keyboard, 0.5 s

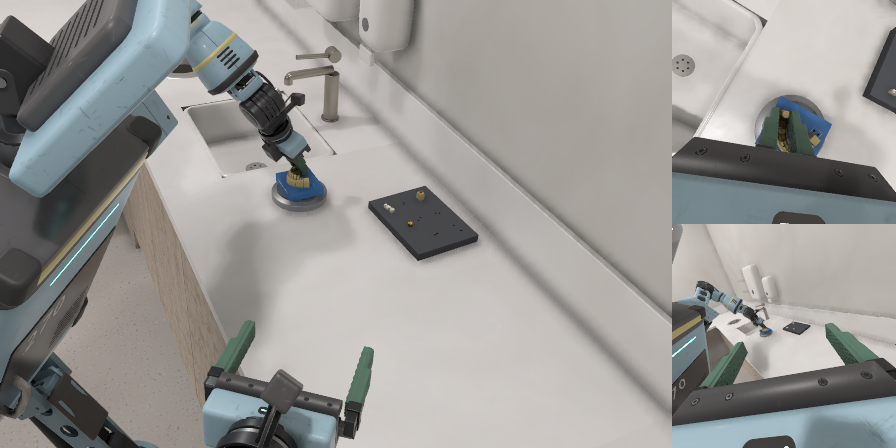R -6 517 475, 26 7 96, 97 -1 -26, 110. L -41 854 1327, 35 87 33, 67 1 -74, 15. Base. Camera 917, 3 61 79, 100 -5 0

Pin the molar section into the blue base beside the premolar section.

L> f3 z15
